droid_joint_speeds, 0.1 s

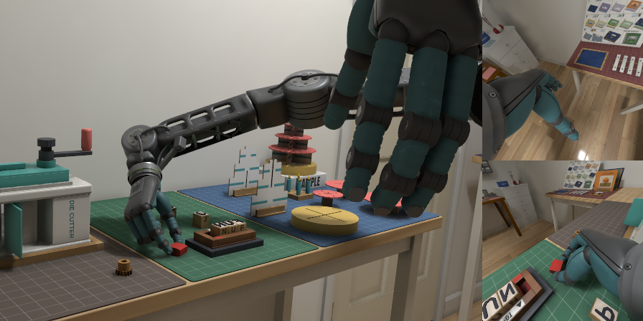R joints 84 24 -115 38 -19 79 124, 598 -166 17, -56 25 -79, 41 91 0, 15, tips 15 24 125, 16 64 127, 6 44 74, -10 41 66. L joints 4 117 12 115 95 -93 121, 443 455 310, 23 -22 -95, -2 -97 22, 96, tips 15 12 123, 21 -106 124, 4 -106 125, -13 -107 122. Torso joints 332. Base. Camera 529 813 362, -5 -98 -18, -100 3 7

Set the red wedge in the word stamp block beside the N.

[0.20, 0.11, -0.02, 0.25, -0.08, -0.01, 0.07, 1.00, 0.010, 0.080, -0.024, 0.012, -0.072, -0.028, 0.000, 0.000, -0.016, 0.000, 0.000, -0.023, -0.01, 0.01, 0.01, 0.00, 0.00, 0.01, 0.00, 0.00, 0.000, 0.000, 0.000, 0.000, 0.000, 0.000, 0.000, 0.000, 0.000, 0.000, 0.000, 0.000, 0.000, 0.000, 0.000, 0.00]
